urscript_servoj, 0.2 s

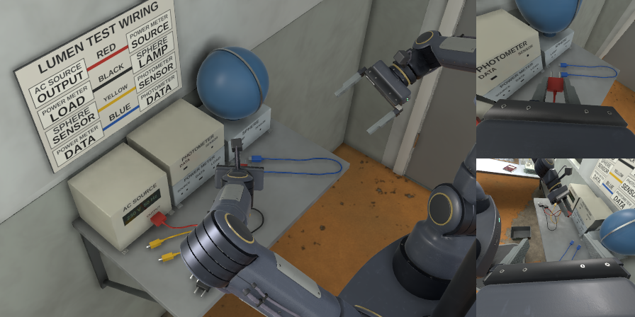R joints 33 -1 0 109 42 78 45, 378 -256 282, 32 79 -52, 94 -20 28, 110. L joints 9 40 32 110 42 -3 89, 538 -25 149, 51 -63 -58, -78 -62 -1, 31. Torso joints 526. Base. Camera -38 630 1138, 45 -50 -74, -75 -67 0
servoj([0.5809, -0.0185, 0.0070, 1.9076, 0.7270, 1.3649, 0.7781]) # right
rq_move(0) # right
servoj([0.1641, 0.6940, 0.5559, 1.9124, 0.7315, -0.0454, 1.5588]) # left
rq_move(183) # left
set_torso([0.526])
set_base([0.000, 0.000, 0.0000])

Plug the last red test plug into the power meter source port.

servoj([0.1942, 0.6788, 0.6091, 1.9578, 0.7556, -0.2171, 1.6348]) # left
rq_move(255) # left
set_base([0.000, 0.000, 0.0001])
